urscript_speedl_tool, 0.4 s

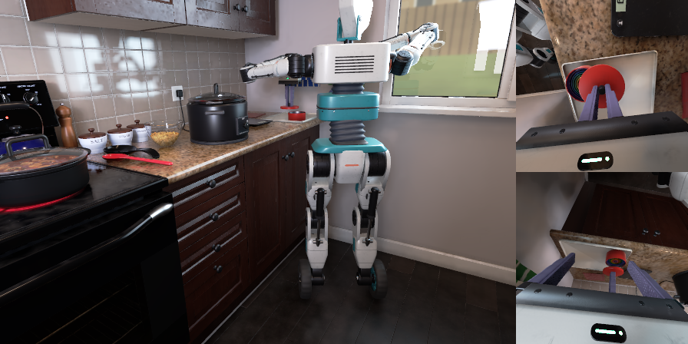R 444 142 1905, -54 77 34, -53 0 -85, 128. L 185 215 1976, 0 100 0, -85 0 53, 16. Base. Camera 1226, -1 31 95, 100 3 0

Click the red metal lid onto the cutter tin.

speedl(in_tool([0.000, 0.000, 0.000, 0.00, 0.00, 0.00]), a=5) # right
rq_move(0) # right
speedl(in_tool([0.006, -0.109, 0.018, 0.00, 0.00, 0.00]), a=5) # left
rq_move(255) # left
set_base([0.000, 0.000, 0.000])
